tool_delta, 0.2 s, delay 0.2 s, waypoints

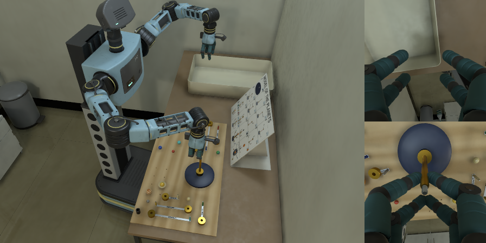R 60 1018 803, 0 100 -1, -27 -1 -96, 3, tips 18 -10 130, 19 9 131, -19 5 130, -19 -5 130. L 140 903 1416, 0 100 0, -34 0 -94, 43, tips 19 30 131, 19 -29 131, -19 -29 131, -19 29 131. Base. Camera 1175, 0 71 70, 100 0 0

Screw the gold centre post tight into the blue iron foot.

R503489499501500571497t500522488i500465476m500469477r500531477 L500500500500500500501t500500500i500500501m500500501r500500501 B500500500
